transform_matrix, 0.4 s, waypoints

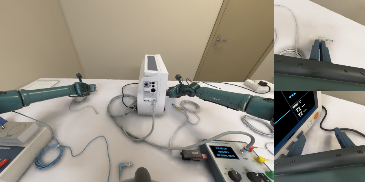R 698 -184 30, 72 42 -55, 58 -79 17, 80. L 689 377 39, 81 24 -53, 28 -96 -1, 5. Base. Camera 117 4 423, 82 4 -57, 5 -100 0
right matrix: 0.367 0.584 0.724 0.698 0.441 -0.794 0.418 -0.184 0.819 0.166 -0.549 0.030; gripper: 0.080
left matrix: 0.514 0.282 0.811 0.689 0.144 -0.960 0.242 0.377 0.846 -0.008 -0.533 0.039; gripper: 0.005
base: 0.000 0.000 0.000

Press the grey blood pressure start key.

right matrix: 0.365 0.585 0.724 0.698 0.440 -0.794 0.419 -0.188 0.820 0.166 -0.548 0.031
left matrix: 0.476 0.445 0.758 0.593 0.238 -0.896 0.376 0.354 0.846 0.002 -0.533 0.040; gripper: 0.000
